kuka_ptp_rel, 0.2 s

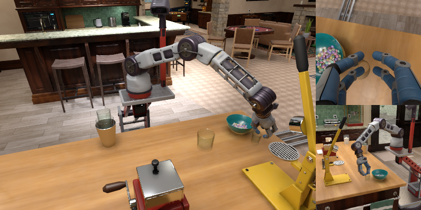R joints -31 63 58 34 60 -1, 791 496 86, -19 45 -87, 96 27 -8, 15, tips 19 -15 146, 18 16 147, -18 17 147, -18 -16 147. Torso joints 535. Base. Camera 1404 -209 673, -85 24 -48, 28 96 -2

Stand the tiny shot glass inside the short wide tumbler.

PTP_REL {A1 0.01, A2 0.78, A3 -0.11, A4 0.22, A5 -0.54, A6 -0.44}
GRIP(1.2)
SET_thumb({thumb_x 0.0, thumb_y 2.9, thumb_z -1.5})
SET_index({index_x 0.0, index_y -5.2, index_z -2.1})
SET_middle({middle_x 0.0, middle_y -4.4, middle_z -2.2})
SET_ring({ring_x 0.0, ring_y 4.9, ring_z -2.2})
